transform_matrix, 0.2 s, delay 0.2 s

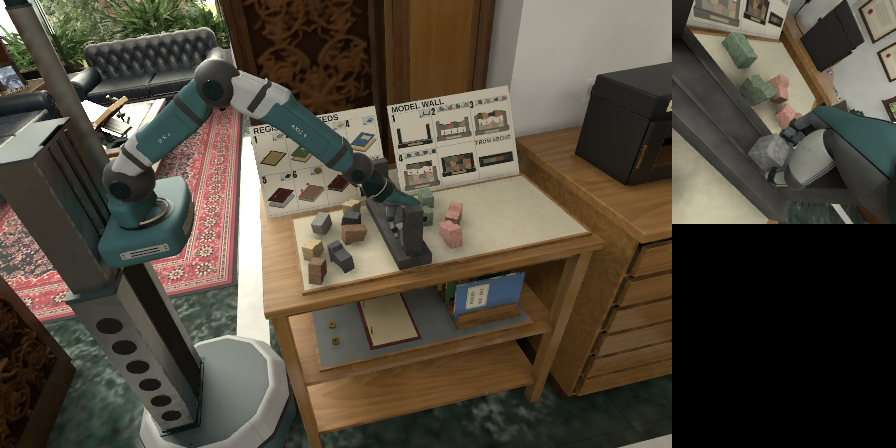R 712 -141 75, 1 -20 -98, 100 4 0, 33, tips 15 20 124, 24 69 126, 6 68 126. Base. Camera 411 -934 733, 12 80 -59, 97 -22 -11
matrix: -0.034 0.999 0.011 0.712 0.980 0.035 -0.197 -0.141 -0.197 0.004 -0.980 0.075; gripper: 0.033; thumb: 0.015 0.020 0.124; index: 0.024 0.069 0.126; middle: 0.006 0.068 0.126
base: 0.000 0.000 0.000

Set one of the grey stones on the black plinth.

matrix: -0.023 1.000 0.020 0.718 0.983 0.027 -0.182 -0.136 -0.182 0.015 -0.983 0.105; gripper: 0.065; thumb: 0.015 0.004 0.124; index: 0.024 0.088 0.126; middle: 0.006 0.088 0.126
